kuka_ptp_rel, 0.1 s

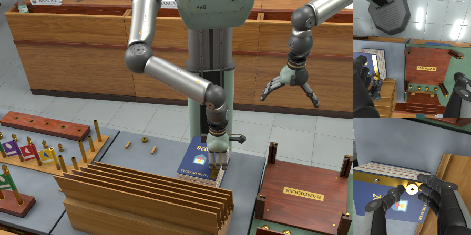R joints 69 13 -92 74 -76 -18 155, 523 -39 121, 1 1 -100, 99 -11 0, 30, tips 0 -25 145, 23 19 146, 0 23 147, -23 19 146. L joints 108 49 -115 124 -72 5 51, 427 225 303, -2 -4 -100, 38 92 -4, 126, tips 0 93 134, 23 -90 136, 0 -91 136, -23 -91 136. Torso joints 892. Base. Camera 1560 -167 1165, -78 -1 -62, 4 100 -6

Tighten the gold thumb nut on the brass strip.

R: PTP_REL {A1 0.11, A2 -0.03, A3 -0.32, A4 0.01, A5 0.18, A6 0.19, A7 -1.81}
R: GRIP(34.7)
R: SET_thumb({thumb_x 0.0, thumb_y 0.9, thumb_z 0.4})
R: SET_ring({ring_x 0.0, ring_y 0.1, ring_z 1.0})
